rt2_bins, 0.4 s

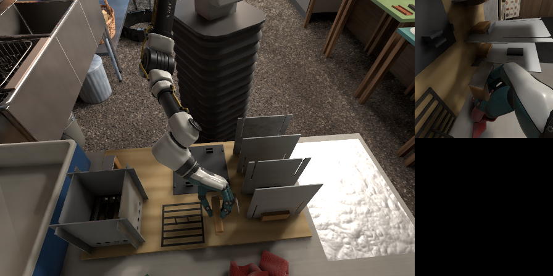R 585 -437 81, 64 -30 -71, 43 90 1, 18, tips 16 31 124, 20 64 126, 3 64 125, -12 59 121, -27 60 109. Base. Camera 769 -594 710, -52 35 -78, 57 82 0

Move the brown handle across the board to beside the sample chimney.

0 128 129 128 128 128 128 246 127 128 128 128 128 128 128 128 128 128 128 128 128 128 128 128 128 128
